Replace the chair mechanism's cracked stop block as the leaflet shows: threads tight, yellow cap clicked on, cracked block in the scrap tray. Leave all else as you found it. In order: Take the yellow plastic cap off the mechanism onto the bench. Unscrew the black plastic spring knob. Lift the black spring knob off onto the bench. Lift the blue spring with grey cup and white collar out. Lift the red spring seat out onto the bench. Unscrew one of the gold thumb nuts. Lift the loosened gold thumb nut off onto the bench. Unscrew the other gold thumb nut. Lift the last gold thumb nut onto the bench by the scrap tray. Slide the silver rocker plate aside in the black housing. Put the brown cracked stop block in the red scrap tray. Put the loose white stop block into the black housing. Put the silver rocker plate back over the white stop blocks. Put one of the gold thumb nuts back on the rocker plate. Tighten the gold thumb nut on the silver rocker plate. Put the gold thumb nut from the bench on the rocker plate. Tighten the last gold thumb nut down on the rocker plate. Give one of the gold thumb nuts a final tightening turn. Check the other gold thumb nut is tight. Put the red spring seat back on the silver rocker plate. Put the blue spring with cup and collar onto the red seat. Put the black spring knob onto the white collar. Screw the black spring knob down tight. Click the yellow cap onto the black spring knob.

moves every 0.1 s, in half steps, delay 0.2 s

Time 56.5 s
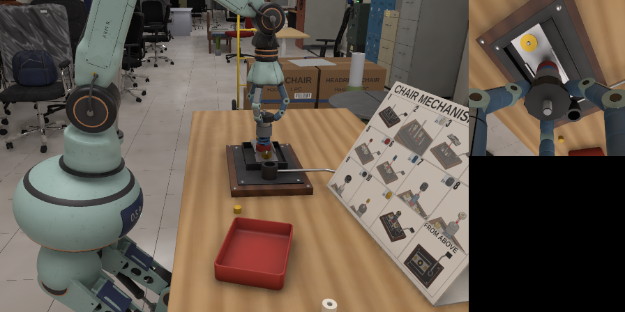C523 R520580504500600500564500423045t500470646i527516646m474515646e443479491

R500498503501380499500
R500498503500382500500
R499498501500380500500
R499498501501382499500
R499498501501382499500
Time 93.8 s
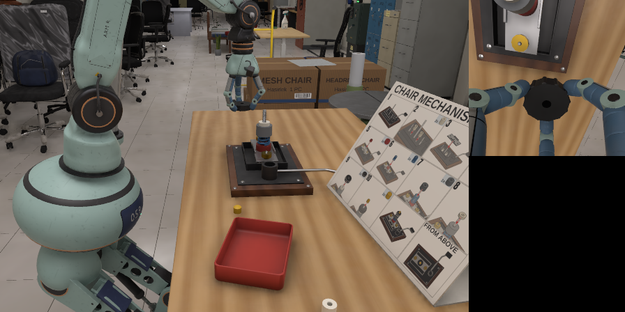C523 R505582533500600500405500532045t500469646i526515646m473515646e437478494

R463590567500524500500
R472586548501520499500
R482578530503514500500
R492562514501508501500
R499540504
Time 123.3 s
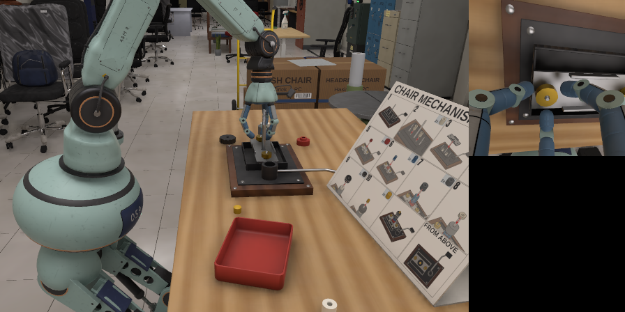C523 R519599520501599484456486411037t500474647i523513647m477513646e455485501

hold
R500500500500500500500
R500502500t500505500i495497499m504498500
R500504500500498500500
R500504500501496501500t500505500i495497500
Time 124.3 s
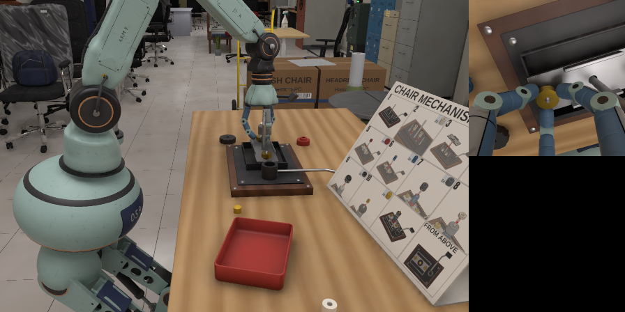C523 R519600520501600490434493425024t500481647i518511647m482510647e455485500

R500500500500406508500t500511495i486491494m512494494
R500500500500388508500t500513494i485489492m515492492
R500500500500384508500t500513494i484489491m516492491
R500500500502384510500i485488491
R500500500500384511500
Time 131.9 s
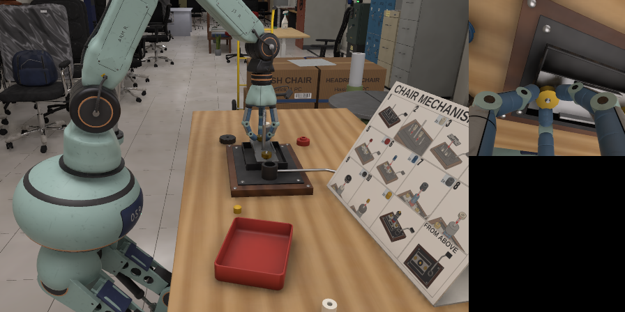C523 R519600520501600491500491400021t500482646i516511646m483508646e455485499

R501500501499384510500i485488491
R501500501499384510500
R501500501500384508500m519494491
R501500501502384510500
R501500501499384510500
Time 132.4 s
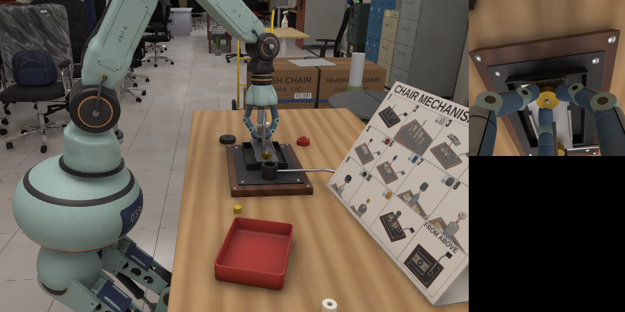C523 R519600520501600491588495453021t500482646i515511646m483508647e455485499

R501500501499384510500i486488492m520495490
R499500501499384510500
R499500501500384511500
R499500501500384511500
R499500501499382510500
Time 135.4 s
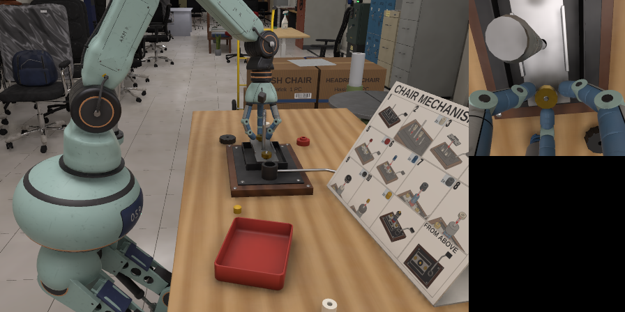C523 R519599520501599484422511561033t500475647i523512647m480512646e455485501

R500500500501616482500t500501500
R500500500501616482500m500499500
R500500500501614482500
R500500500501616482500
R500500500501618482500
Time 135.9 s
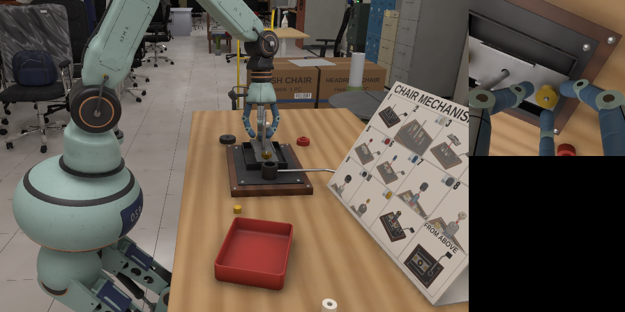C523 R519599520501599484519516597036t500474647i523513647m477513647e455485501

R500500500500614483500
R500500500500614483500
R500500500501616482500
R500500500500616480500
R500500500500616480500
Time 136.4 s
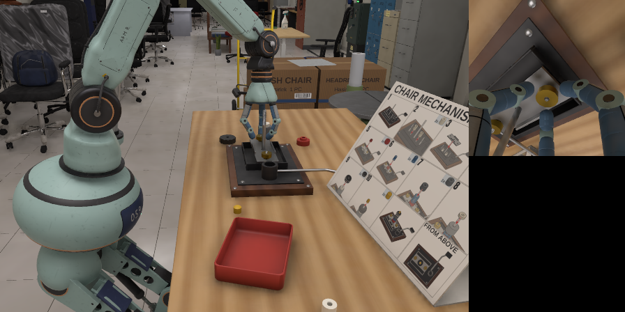C523 R519599520501599483596504528036t500474647i523513647m477513647e455485501

R500500500501616482500
R500500500501614482500
R500500500501614482500
R500500500501616482500
R499500499500618480500
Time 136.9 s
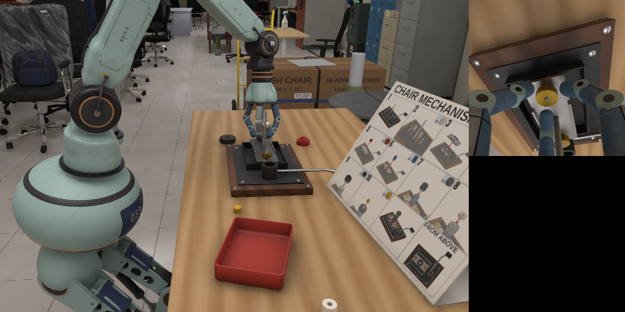C523 R519599520501599483569487429036t500474647i523513647m477513647e455485501

R500500500500616480500
R500500500501616482500
R500502500501614482500
R500504500500608483500
R500504500500568489500
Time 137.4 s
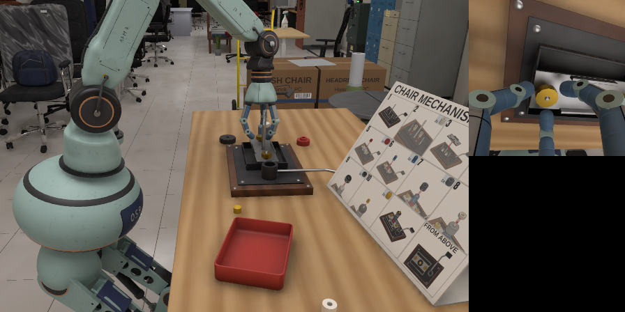C523 R519599520501599484467485407036t500474647i523513647m477513647e455485501

hold
R500500500500504500500
hold
hold
R500502500500498500500t500506500i495497500m505497500
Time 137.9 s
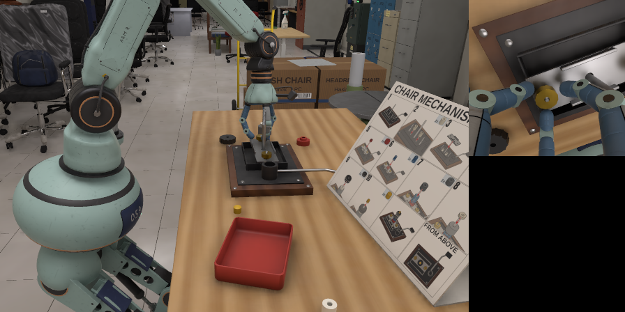C523 R519599520501599484431489428036t500474647i523513647m477513647e456485501

R500504500500496500500
R500502500508496500500t500506500i495497500m505498500
R501500499516496501500i494497500m505497500
R500500497513494501500t500500499i499500500m505497500
R499500499504482501500i499500499m503499499
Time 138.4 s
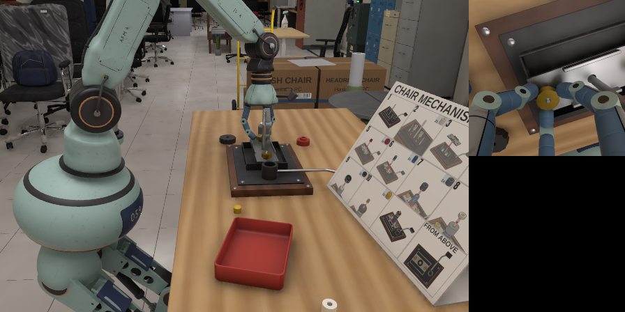C523 R519600521501599488433491426026t500480647i519510647m482510647e455485500

R500500500500444506500t500507497i493496496m507497496
R500500500500406508500t500511496i487493493m512494493
R501500499500388508500t500512496i485491493m514494493
R500498500500386508500t500511496i485490492m515493492
R500498500500384508500t500512495i484489491m517493491
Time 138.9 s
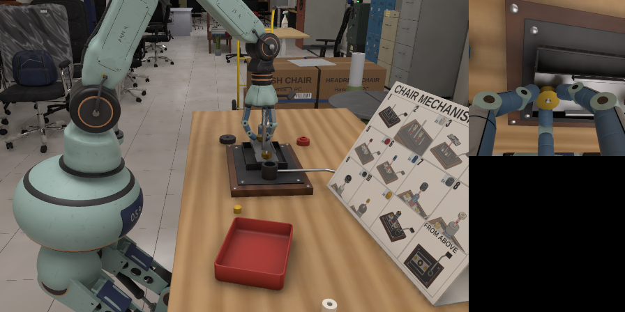C523 R519600520500600491478492403022t500482646i516511646m483508646e455485499

R500500500502384510500t500512494i484488490m518493490
R501498499499384510500
R501498499499384510500i484488491
R501498501499384510500
R501498501500384508500m519494490
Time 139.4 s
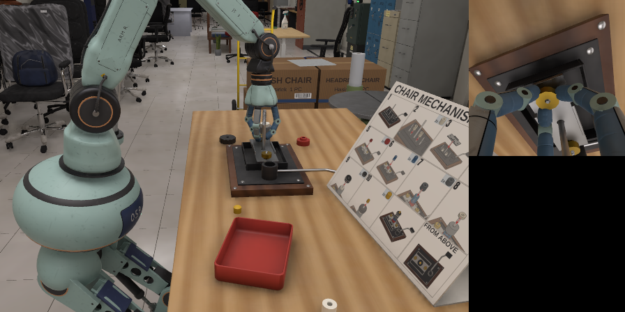C523 R519600520501600491568493427021t500482646i515511646m483507646e455485499

R501498501502384510500
R500498500499386510500
R501498501499386510500
R500498503499384510500t500513494i486488492m519495491
R499498501499384510500
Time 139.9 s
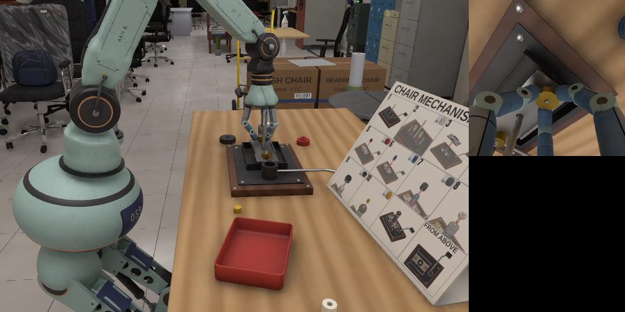C523 R519600520501600492593502536021t500482646i515511646m483507646e455485499

R499498501499384510500
R499498501499384510500
R499498501500384508500
R499498501500384508500t500514493m519496491
R497498500499384510500
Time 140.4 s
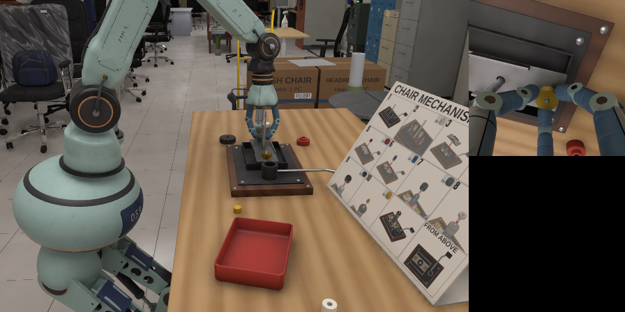C523 R520600520501600491511508599021t500481647i516510646m483507646e455485499

R497498500499384510500
R497498500499384510500
R497496500499386510500
R499496499499384510500
R499494499500384508500
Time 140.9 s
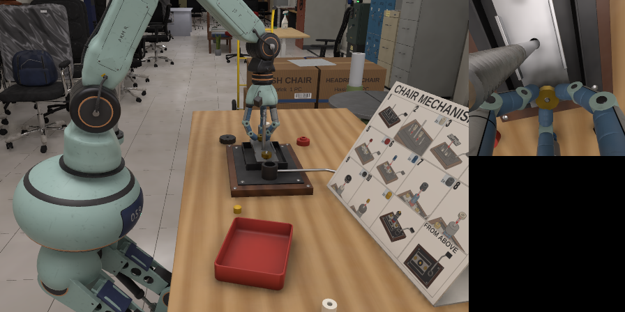C523 R520600520500600492424506565021t500482646i517509647m484508646e455485499

R499492499500390508500i483490491m517495492
R499492499500434506500
R499496499499476501500
R499500499500496500500
hold
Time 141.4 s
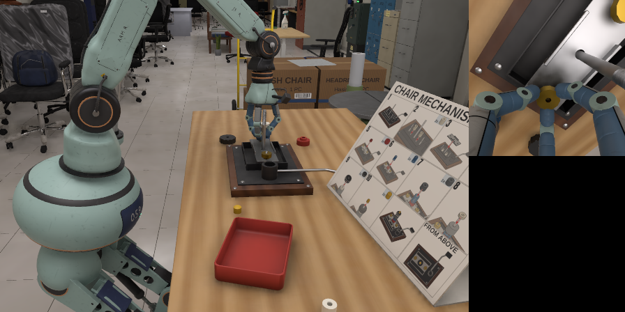C523 R519598520500600491403498476021t500482646i518509647m485509646e454485499

hold
R499480499i482491490m515494492
R500462500
R499460501
R499462510500504500500
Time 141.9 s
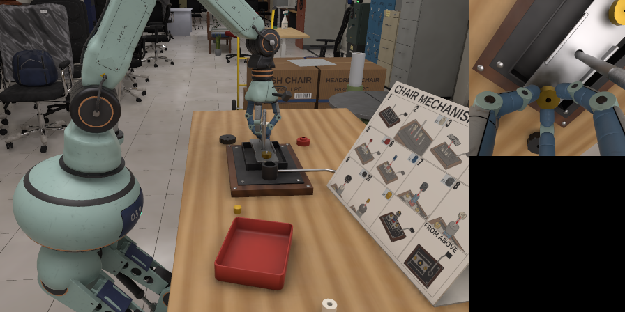C523 R519596520500600491403498475021t500483646i517510647m485509646e453484499

R493458530500528497500
R487452548501554496500
R478462560501570496500
R475478563503574497500
R477490564504574496500
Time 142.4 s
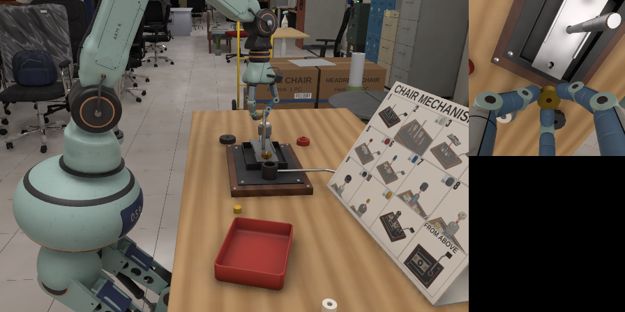C523 R517584528501600492400501502021t500483646i518510647m485509646e448482498

R477498561503574497500i481491490m515493493
R477504561503576497500
R477508558503576497500
R478512554503574497500
R478516554503574497500
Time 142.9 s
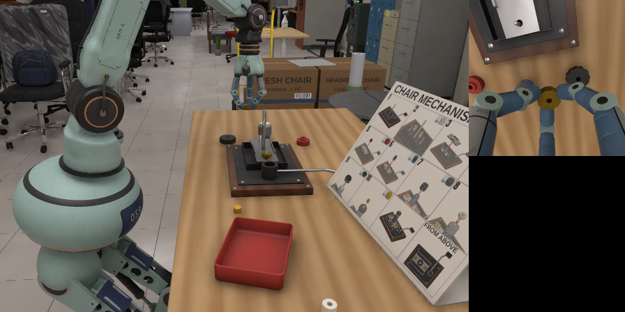C523 R511583545500600494425504566021t500484645i517511647m484509646e447482502

R480522553504576499500
R481528551504576499500
R481534548504574499500
R481540546503574497500
R482550541501576499500
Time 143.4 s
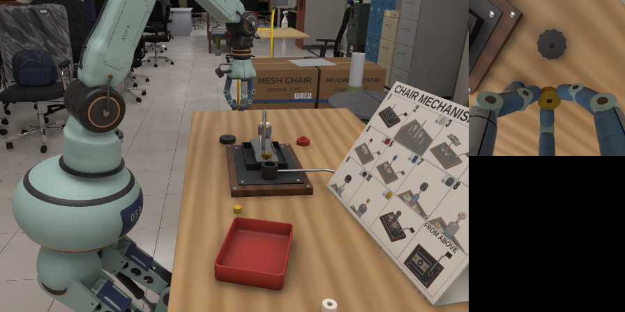C523 R505589559500600497486503599021t500484645i517512647m484509647e450484508

R485560538503576500500
R491570527503574500500
R493574516503566500500
R496560507503540500500
R499542501
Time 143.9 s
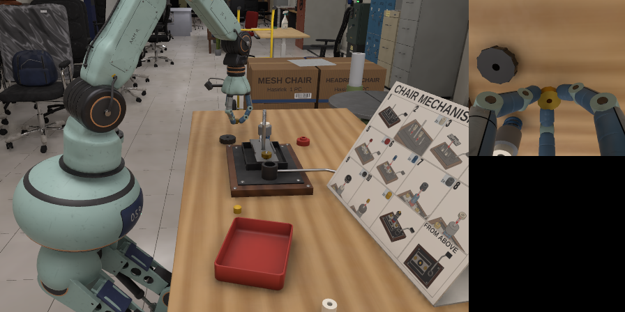C523 R501605569500600499552501585021t500484645i517512647m484509647e455489517

R500524500
R500516500t500511495i481489489m516493492
hold
hold
R500500500
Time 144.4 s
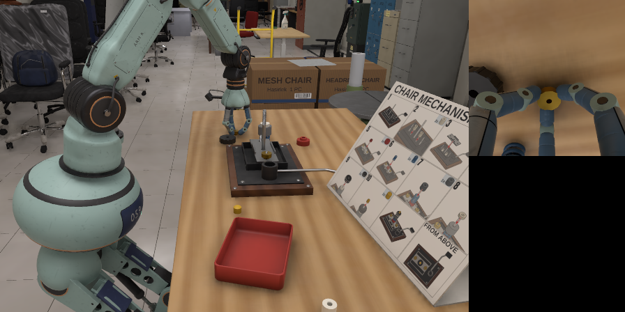C523 R501613570500600500562500579020t500484645i516511647m484509646e459492521

hold
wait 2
R500502500t500510495i484491491m514494493
R500502500500498500500t500504498i493496497m506498497
Rt500499500i501500500m499500500
R500500500500498500500t500497500i502501500m498501500
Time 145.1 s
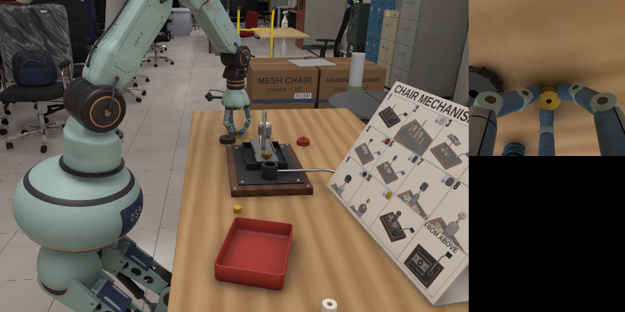C523 R501613570500600500562500579021t500483646i517512647m484509646e459492521

R500482500t500495500i504502500m496502500
R500460497500504500500t500493500i505502500m494504500
R503430486500534500500i504501500
R505408474503566500500m497502500
R509408459504584501500t500499501i501499500
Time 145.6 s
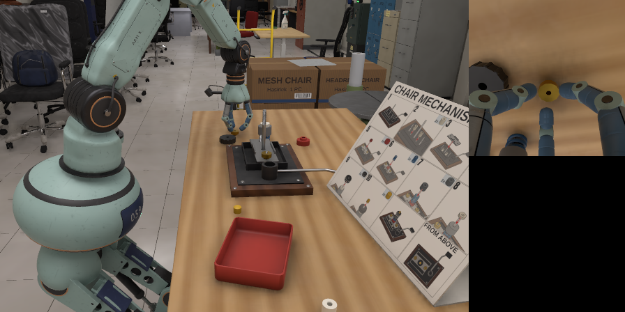C523 R501608569500600500564500577033t500477646i521514647m479512647e457491519

R512420445503588503500
R516434438501590504500
R516444435501590504500
R516450432503590506500
R516456432503588506500
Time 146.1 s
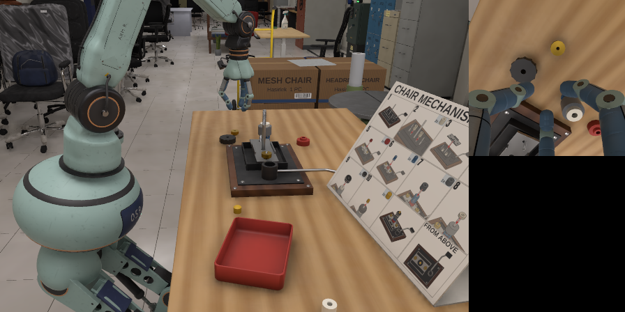C523 R504586556500600504600500508036t500475647i523513647m477513647e447482505

R516462432502590507500
R516468432502588507500
R517470430502590507500
R517474430502590507500
R516478429500590508500
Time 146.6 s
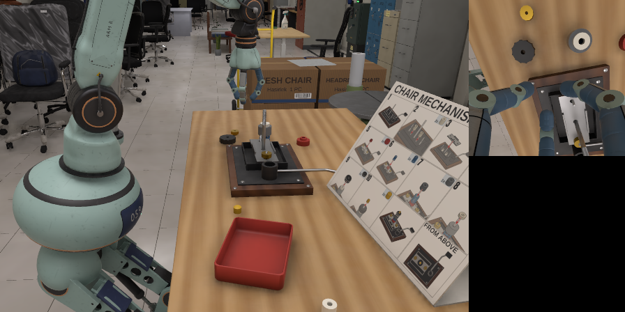C523 R508575537499600508573506432036t500475647i523513647m477513647e439478495

R517480428500588508500
R519484429500586508500
R519486426502588510500
R519490423502590510500
R519494421502588510500
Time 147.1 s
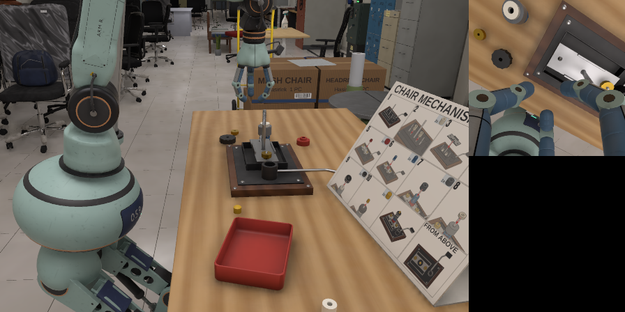C523 R513570518499599511497511401036t500475647i523513647m477513647e435477491

R520502419502586513500
R520512419502588513500
R523526419500588514500
R521544423500588514500
R516572446502584513500
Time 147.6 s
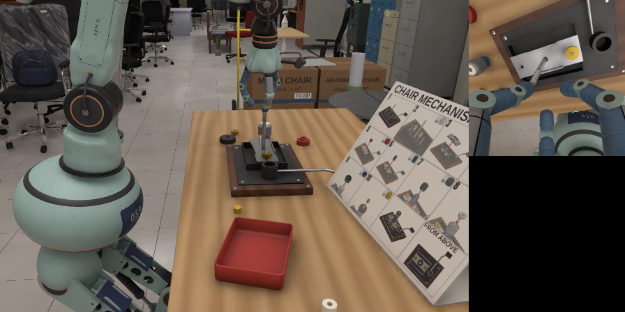C523 R518570496499599515424509436036t500475647i523513647m477513647e436477489

R509590473500574511500
R504582496499546507500
R500564508
R499546510
R499538510
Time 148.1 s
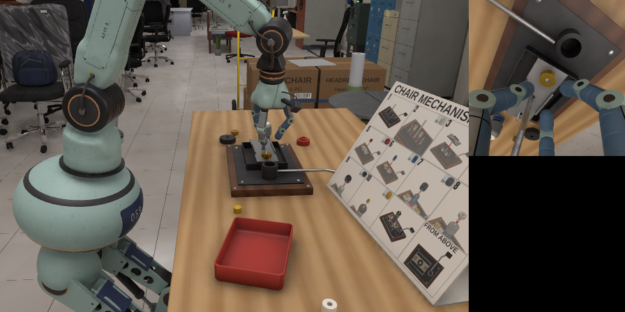C523 R521589487499599517400500491036t500475647i523513647m477513647e448481486

R499536507500500500500
R500534503
R500520500
R500506500
hold
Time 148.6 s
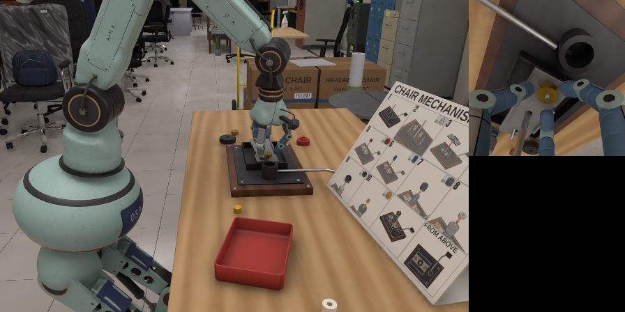C523 R521599489499599516400500491036t500475647i523513647m477513647e453484486

hold
R500502500500498500500t500505500i495497500m504498500
R500504500499496499500
R500502500490496499500t500505500i495497500m504498500
R500500503484496499500t500505500i495497500m504498500
